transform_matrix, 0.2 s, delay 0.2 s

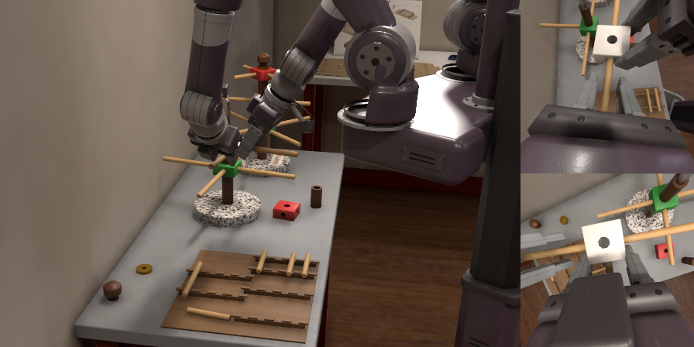R 432 84 252, 48 15 -87, 31 -95 0, 57. L 433 164 255, 33 -64 -69, -94 -30 -18, 34. Base. Camera -474 1156 763, 58 -72 -38, -77 -63 1
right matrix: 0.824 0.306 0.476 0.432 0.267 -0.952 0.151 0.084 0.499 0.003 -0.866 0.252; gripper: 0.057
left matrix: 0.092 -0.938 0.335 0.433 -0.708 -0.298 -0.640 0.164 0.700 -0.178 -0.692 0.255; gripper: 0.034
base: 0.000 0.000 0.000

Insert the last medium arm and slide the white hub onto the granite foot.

right matrix: 0.823 0.306 0.478 0.432 0.266 -0.952 0.151 0.084 0.501 0.003 -0.865 0.252; gripper: 0.047
left matrix: 0.092 -0.938 0.334 0.425 -0.708 -0.297 -0.641 0.178 0.700 -0.178 -0.691 0.274
